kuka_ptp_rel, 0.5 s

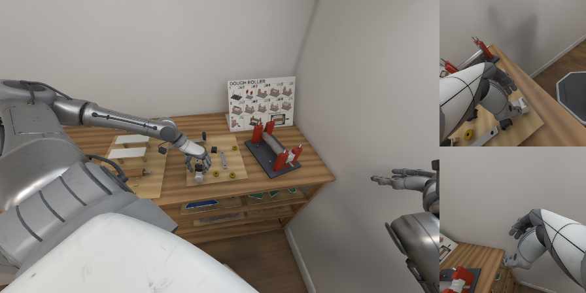R joints 27 35 -30 140 6 -101 111, 587 -186 308, 50 50 -70, 70 -71 -1, 50, tips 13 18 134, 25 84 135, 6 84 136, -11 84 132. L joints 7 92 -39 129 99 -33 -29, 392 370 93, -15 -10 -98, -56 83 0, 38, tips 14 -24 134, 25 -77 135, 7 -78 135, -12 -78 131. Torso joints 851. Base. Head 36 47. Camera 118 49 689, 55 40 -73, 59 -81 0

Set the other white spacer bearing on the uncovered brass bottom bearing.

R: GRIP(49.5)
L: PTP_REL {A1 -0.30, A2 -2.14, A3 -1.09, A4 -1.49, A5 -1.85, A6 0.01, A7 -0.41}
L: GRIP(38.3)
